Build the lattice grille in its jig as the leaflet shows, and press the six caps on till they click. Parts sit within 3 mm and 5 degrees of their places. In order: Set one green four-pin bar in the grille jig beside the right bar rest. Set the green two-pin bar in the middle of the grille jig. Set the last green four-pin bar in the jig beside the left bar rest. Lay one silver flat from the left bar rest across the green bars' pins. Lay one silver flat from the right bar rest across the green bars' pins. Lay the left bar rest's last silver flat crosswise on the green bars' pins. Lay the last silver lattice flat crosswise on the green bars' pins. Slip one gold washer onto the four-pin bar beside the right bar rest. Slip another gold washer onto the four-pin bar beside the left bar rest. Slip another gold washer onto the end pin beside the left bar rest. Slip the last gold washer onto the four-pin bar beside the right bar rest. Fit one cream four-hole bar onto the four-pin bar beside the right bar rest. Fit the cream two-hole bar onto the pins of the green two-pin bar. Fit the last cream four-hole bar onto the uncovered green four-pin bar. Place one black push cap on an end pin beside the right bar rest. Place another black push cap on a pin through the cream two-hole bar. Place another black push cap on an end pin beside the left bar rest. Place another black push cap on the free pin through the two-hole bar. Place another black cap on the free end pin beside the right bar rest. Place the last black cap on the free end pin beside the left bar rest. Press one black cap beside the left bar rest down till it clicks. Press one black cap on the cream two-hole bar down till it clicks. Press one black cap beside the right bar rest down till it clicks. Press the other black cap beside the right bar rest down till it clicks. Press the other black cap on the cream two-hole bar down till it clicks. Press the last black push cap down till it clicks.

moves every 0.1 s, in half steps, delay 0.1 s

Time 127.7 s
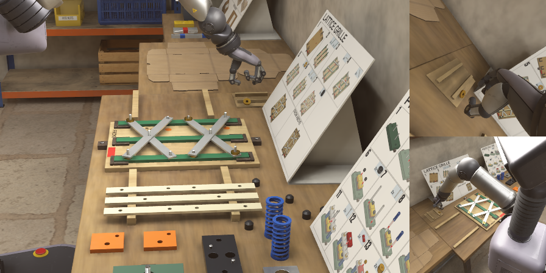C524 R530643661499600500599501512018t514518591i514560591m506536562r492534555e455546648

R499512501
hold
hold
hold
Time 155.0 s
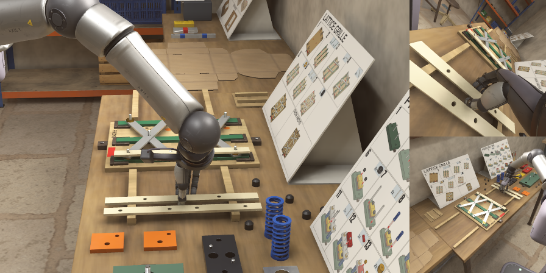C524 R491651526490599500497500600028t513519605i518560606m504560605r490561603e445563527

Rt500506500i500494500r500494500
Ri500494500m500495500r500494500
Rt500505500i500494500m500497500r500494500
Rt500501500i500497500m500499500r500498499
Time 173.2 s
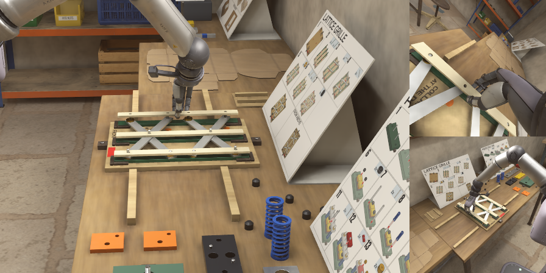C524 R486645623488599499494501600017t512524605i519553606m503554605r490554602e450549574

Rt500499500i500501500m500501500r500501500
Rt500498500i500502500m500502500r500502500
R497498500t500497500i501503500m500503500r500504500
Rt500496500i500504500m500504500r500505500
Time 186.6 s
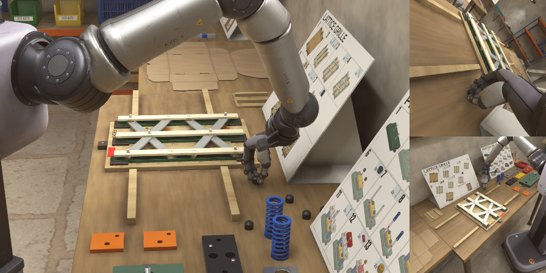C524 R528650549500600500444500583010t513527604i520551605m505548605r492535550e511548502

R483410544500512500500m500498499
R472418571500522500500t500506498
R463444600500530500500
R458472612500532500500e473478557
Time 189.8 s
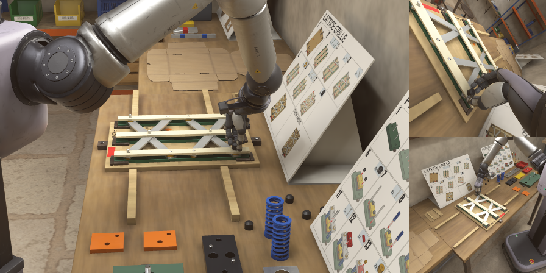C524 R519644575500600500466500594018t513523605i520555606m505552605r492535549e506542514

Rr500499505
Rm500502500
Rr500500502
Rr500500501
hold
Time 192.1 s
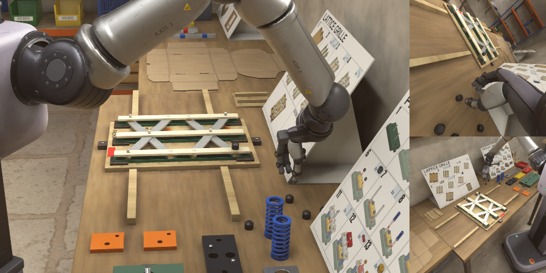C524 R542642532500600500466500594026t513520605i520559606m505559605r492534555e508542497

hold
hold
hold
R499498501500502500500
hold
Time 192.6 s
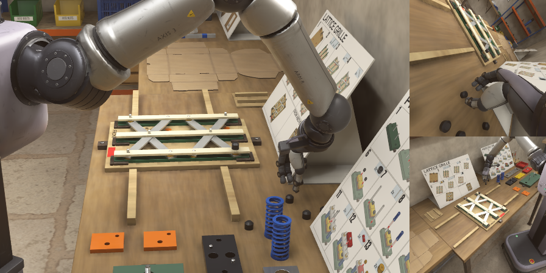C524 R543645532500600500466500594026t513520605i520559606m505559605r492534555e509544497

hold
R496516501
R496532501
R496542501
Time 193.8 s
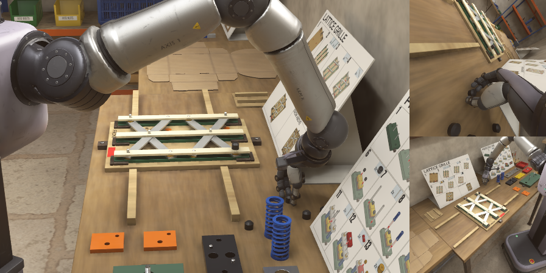C524 R542653532500600500467500594018t513524605i520555606m505556605r492534555e512550495

Rt500505500i500493500m500495500
Rt500506500i500493500m500495500
Rt500504498i500497498m500499499
Rt501509497i499496498m500497498r500500499
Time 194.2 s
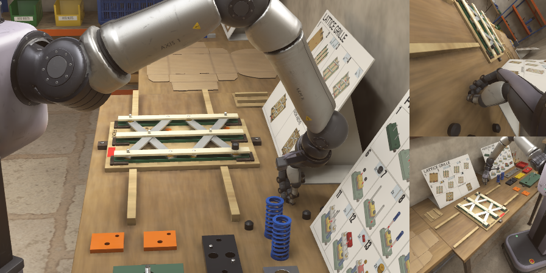C524 R542653532500600500467500594010t513527606i521548607m505551606r492534555e512549495

Rr500500497
Rt501509498i499496499m500496499
Ri499495499
Rr500500498
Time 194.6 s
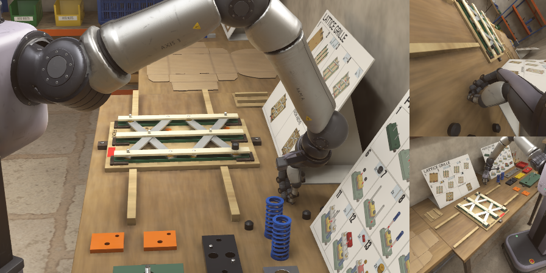C524 R542653532500600500467500594008t513529605i520548606m505552605r492534553e512549495

hold
hold
R500486500m500495498r500501498
R499470501
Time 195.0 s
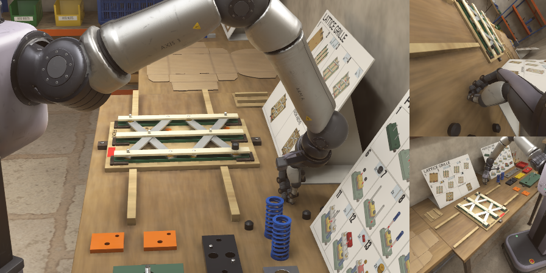C524 R542653532500600500467500594007t513529605i521547606m505552606r492534551e512550495

R494442511
R484422525500502500500
R469416552500506500500e455434527
R452422578500508500500e451436538
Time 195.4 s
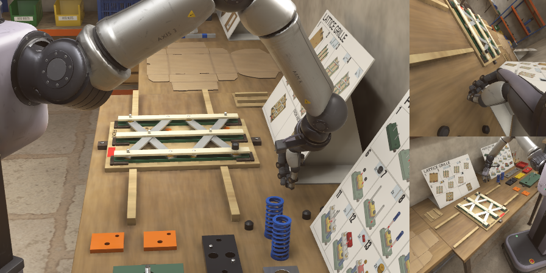C524 R541644534500600500468500595007t513529605i521547606m505551606r492535549e509544496

R440444601500512500500
R433464614500512500500
R430482619500514500500
R428492621500514500500
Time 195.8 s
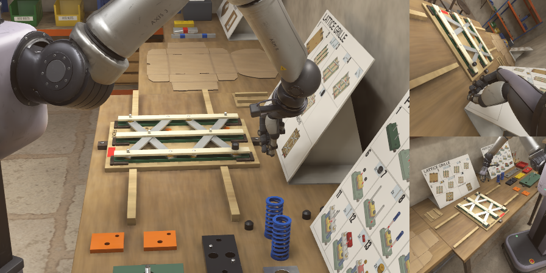C524 R532635551500600500474500597007t513529605i521547606m505551606r492535549e502535503

R427496622500514500500
R427498622500514500500e482498561
R428498623500514500500e479500567
R427500622500514500500e478504571
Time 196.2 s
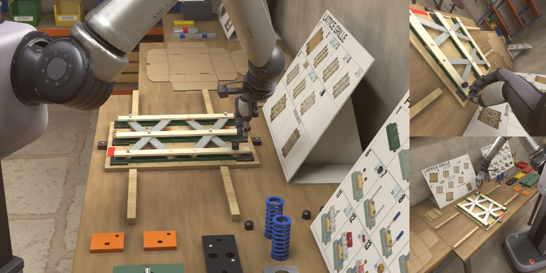C524 R521634571500600499482501598007t513529605i521547606m505551606r492535549e498533512

R427500622503514500500e473508572
R430502616503512500500e473512572
R441514599503510500500
R455530575501508499500
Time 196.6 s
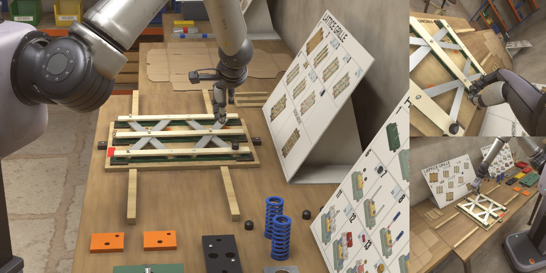C524 R509635591500600499489501599007t513529605i521547606m505551606r492535549e494534524

R473538545
R487534522
R495520507
Rt502508497r500501499
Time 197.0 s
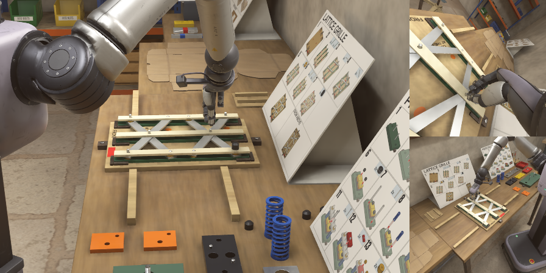C524 R505641599500600500492500600007t513529605i521547606m505551606r492535549e495539531

hold
hold
hold
hold
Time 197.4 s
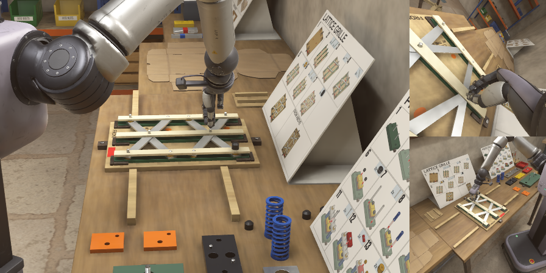C524 R505641599500600500492500600007t514529605i521547606m505551606r492536548e497540530

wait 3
R497506500
R497512500
R497516500
R497514500
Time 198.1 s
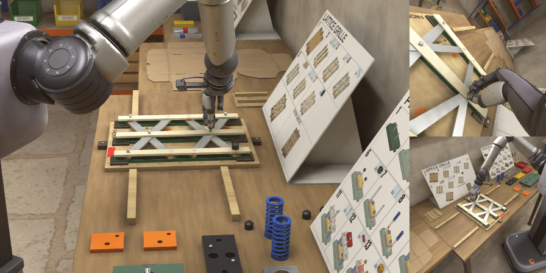C524 R505643599500600500492500600007t514529605i521547606m505551606r492536548e498541530

R497508500
R497504500500502500500
hold
Rt499507498
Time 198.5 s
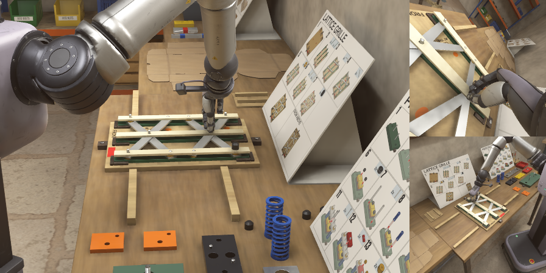C524 R505644599500600500493500600007t514529604i521547606m505551606r492536548e500543529

hold
hold
Rt500504499i499498499m500498499
Rt501500500i500501500m500499500
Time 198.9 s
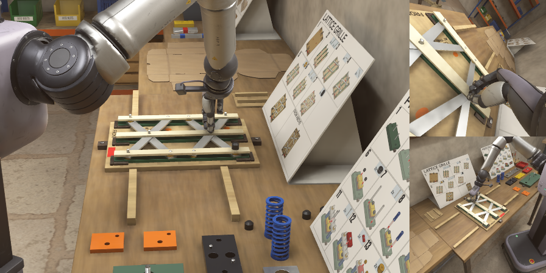C524 R505644599500600500493500600007t513529605i521547606m505551606r492536548e500543529

Rt501499500i500502500m500502500
Rt501498500i500503500m500503500
Rt500497500i500504500m500504500
Rt499492500i500511500m500507500r500499502
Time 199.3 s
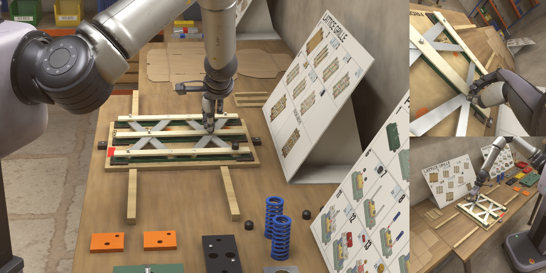C524 R505644599500600500493500600012t514527605i521550606m505553606r492536548e500543529

Rt499494500i500509500m500504500r500499504
Ri499505500r500499505
Rr500499504
Rr500499503
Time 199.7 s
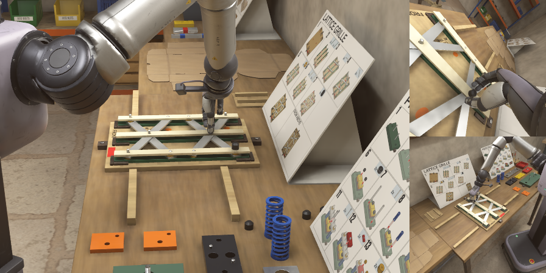C524 R505644599500600500493500600025t513521605i520558606m505558606r492534553e500543529

Rt499500500
hold
Rr500500501
hold
Ri500500499
hold
R500496500
R500486500
R500472497
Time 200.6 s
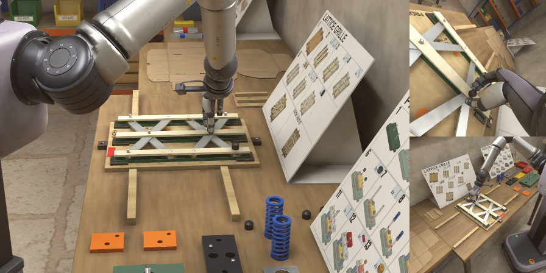C524 R505644599500600500493500600025t512520605i520558605m505558606r492533555e499543529

R505454488500504500500
R516442473500512500500t500499500m500501500
R534450445500526500500
R553468421500538500500i500501500
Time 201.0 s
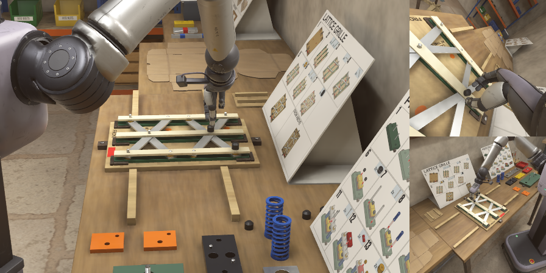C524 R506638597500600500495500600025t512520605i520558605m505558606r492533555e495538528

R564486403500546500500
R568494396500548500500
R567498395500548500500
R565498396500548500500e532524377
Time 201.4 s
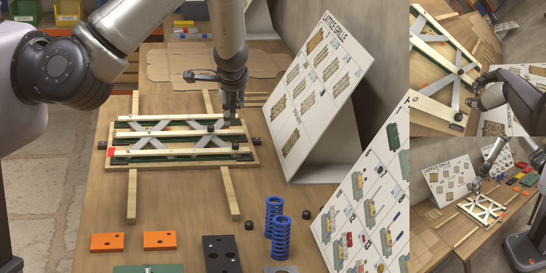C524 R516634583500600501519499598027t512520605i520559605m505559606r492533555e501535511

R565500396497550500500e521524385
R565500396497550500500e504514405
R565502396497550500500e483486445
R568500396500550500500e467462484
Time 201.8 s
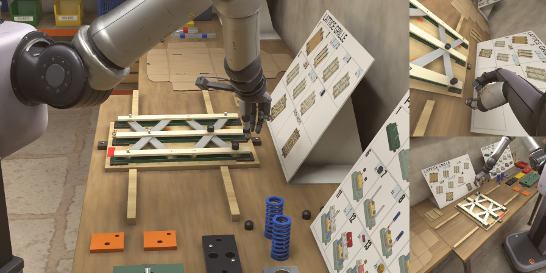C524 R527634565500600500545500589027t512520605i520559605m505559606r492533555e505539491

R574498396499550499500e461454511
R581498398500548500500e468462515
R590498403500548500500
R604498412500544500500
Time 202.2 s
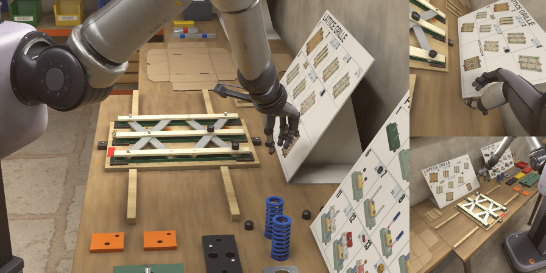C524 R539634548500600500568500573027t512520605i520559605m505559606r492533555e500533490

R614504438497532500500
R618512467497520500500
R598536490
R571556501
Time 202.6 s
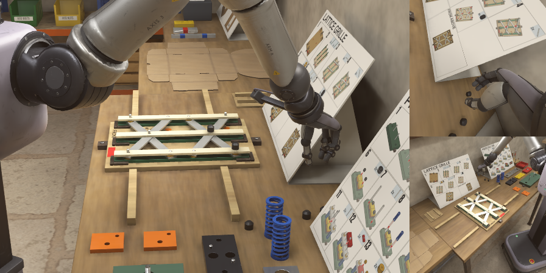C524 R558635536500600500582500558027t512520605i520559605m505559606r492533555e501534493

R540558502
R518546500
R504524502
R499510501
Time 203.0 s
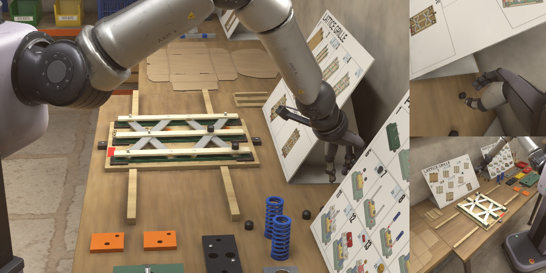C524 R567644536499600500583501556027t512520605i520559605m505559606r492533555e509543495

hold
hold
hold
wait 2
R497516500
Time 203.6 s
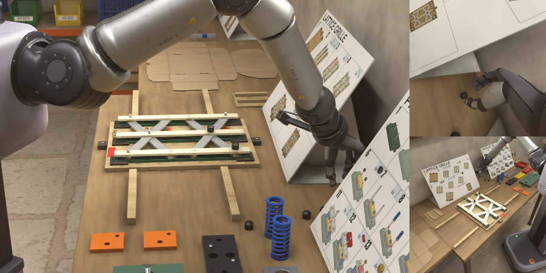C524 R567646536500600500583500556027t512520605i520559605m505559606r492533555e509545494

R497532500
R497542500
R497538500
R497524500
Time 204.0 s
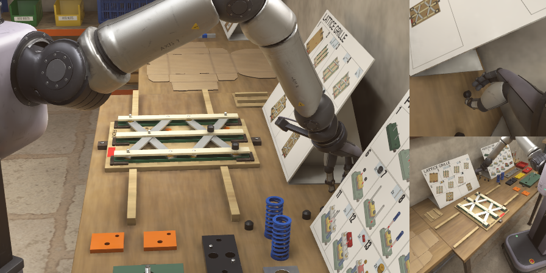C524 R567650536499600500583501556027t512520605i520559605m505559606r492533555e511548493

R497512500
hold
Rt500506499i500497500m500495499
Ri500496500m500494499
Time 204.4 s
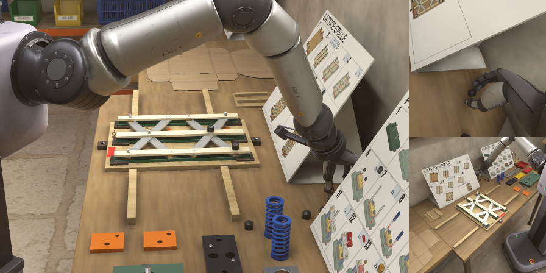C524 R567653536500600500583500556027t512520605i520559605m505559606r492533555e513551493

Rt500506500i500496500m500494500
Ri500496500m500495500
Rt500503500i500496500m500495500
Rt500504500i500496500m500495500
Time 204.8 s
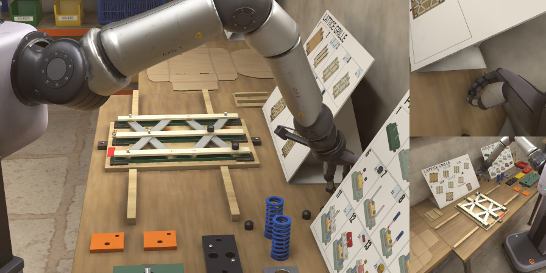C524 R567653536500600500583500556015t512526604i520555605m505552605r492533555e513551493

Rt500500499i500496500m500499500
Ri500495500
Ri500495500m500501499
Ri500498500m500499499
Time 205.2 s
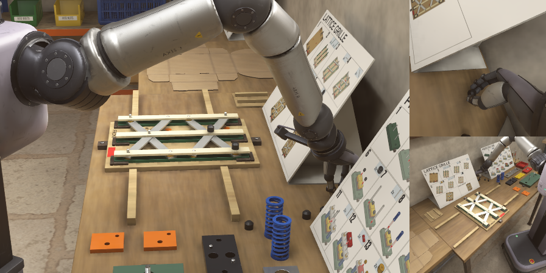C524 R567653536500600500583500556012t512526604i520550605m505551606r492533555e513551493

Rt501505499i500499499m500497499r500500499
Rr500500498
Rr500500497
hold
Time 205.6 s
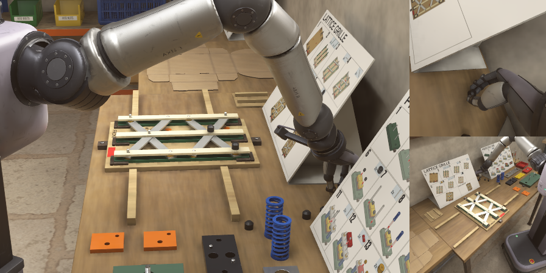C524 R567653536500600500583500556010t513526604i520549605m506550605r492534555e513551493

Rt500503500r500501498
hold
hold
R499484501t500505499i499498499m500497499r500500499
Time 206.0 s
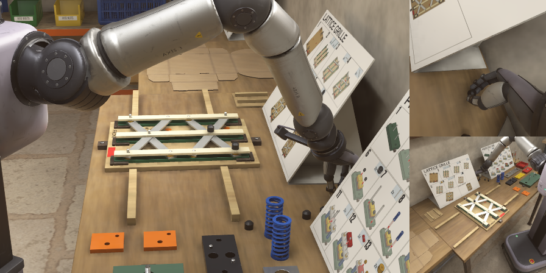C524 R567653536500600500583500556010t513526604i520549605m506549605r492534552e513551493

R497468500
R489436499r500500499
R472414498
R441408497i500498500r500501499
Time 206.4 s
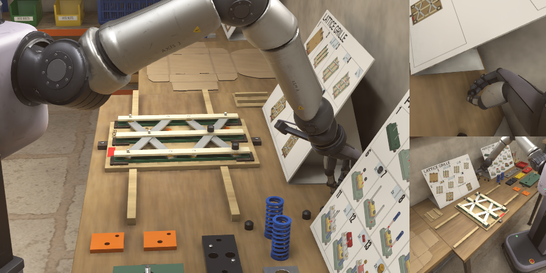C524 R567649536500600500583501556010t513526604i520549605m506549605r492534551e511547493

R407420495t501506499
R382448503500498500500i500497500m499496499
R371472518500494500500t501506498r500500499e446444497
R380490551500488500500i499497499e464462529
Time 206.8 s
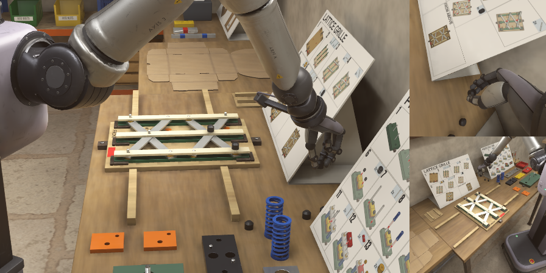C524 R554636536500600500583500556009t513527605i520549605m506549605r492535550e501533491

R395496586500484500500t500506498e475474560
R413500613500480500500
R428500629500478500500
R439500635500478500500
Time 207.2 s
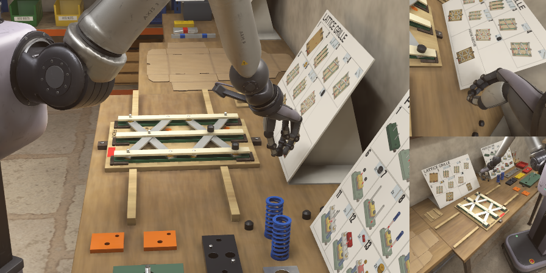C524 R536634548501600500578499563009t513527604i520549605m505548605r492535549e495528499

R448500640501476501500
R454500643501476501500
R459500644501476501500
R462498644500476500500
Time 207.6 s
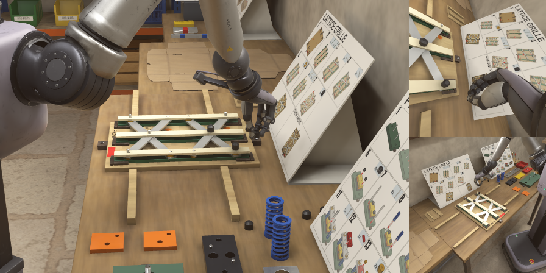C524 R528634570500600500569500572009t513527604i520549605m505548605r492535549e492529517

R462498644500476500500
R462498644500476500500
R462498644501476501500
R464498645503476500500
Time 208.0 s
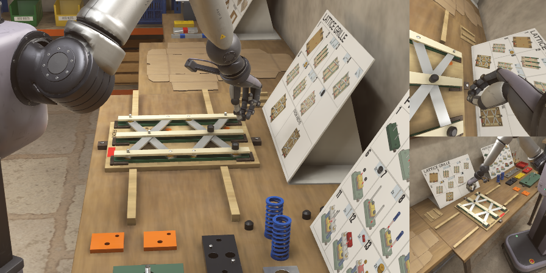C524 R522634594500600499558501581009t513527604i520549605m505548605r492535549e485533535

R462500641503476500500
R468514620501480499500
R474528593501484499500
R484536557
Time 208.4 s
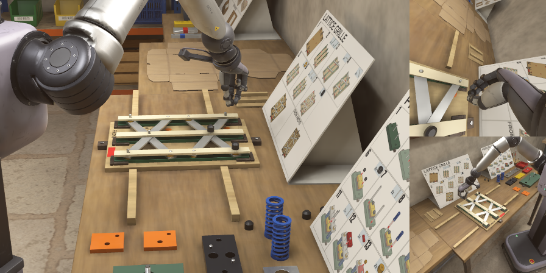C524 R516635618500600500547500588009t513527604i520549605m505548605r492535549e477542549

R493536528
R497524508
hold
hold
